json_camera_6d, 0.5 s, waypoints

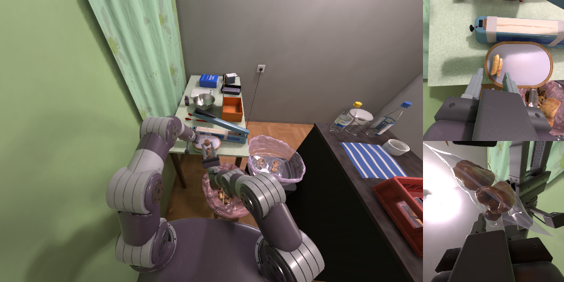R -23 20 769, -22 -97 -9, -97 22 5, 39. L -112 -7 904, 7 14 99, 95 28 -11, 46. Base. Head 5 48. Camera 1497, 0 -67 -74
{"right": {"position": [-0.023, 0.020, 0.769], "rotation": [0.028, -0.099, 0.995, -0.975, 0.218, 0.049], "gripper": 0.039}, "left": {"position": [-0.112, -0.007, 0.904], "rotation": [0.289, -0.950, 0.116, 0.954, 0.277, -0.112], "gripper": 0.046}, "base": [0.000, 0.000, 0.000], "head": [0.087, 0.838]}

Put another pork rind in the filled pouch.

{"right": {"position": [-0.023, 0.020, 0.769], "rotation": [0.027, -0.099, 0.995, -0.975, 0.218, 0.049], "gripper": 0.038}, "left": {"position": [-0.102, -0.005, 0.944], "rotation": [0.243, -0.946, 0.212, 0.965, 0.216, -0.146], "gripper": 0.046}, "base": [0.000, 0.000, 0.000], "head": [0.086, 0.837]}
